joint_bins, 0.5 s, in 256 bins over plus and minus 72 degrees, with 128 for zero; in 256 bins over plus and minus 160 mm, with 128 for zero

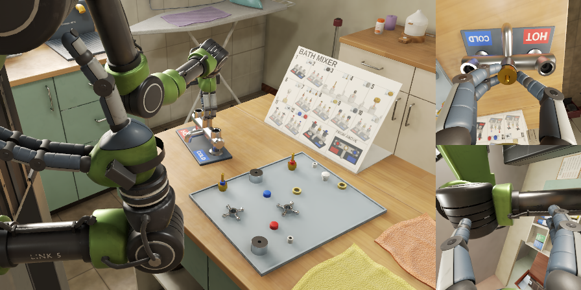R joints 2 -44 135 0 95 0, 76 -218 1464, -72 3 69, -69 2 -72, 126, tips 0 -75 146, 12 74 147, -12 74 147. L joints 53 9 85 -30 -68 -128, 330 638 979, -1 -1 -100, -17 99 -1, 22, tips 0 20 145, 12 -20 146, -12 -19 146. Torso joints 843. Base. Camera 219 -660 1666, 10 84 -53, 99 -11 0

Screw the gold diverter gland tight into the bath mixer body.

128 128 128 128 128 128 255 128 128 128 128 128 128 128 128 128 134 125 132 158 141 76 15 128 128 128 128 128 128 128 128 128 128 128 128 128
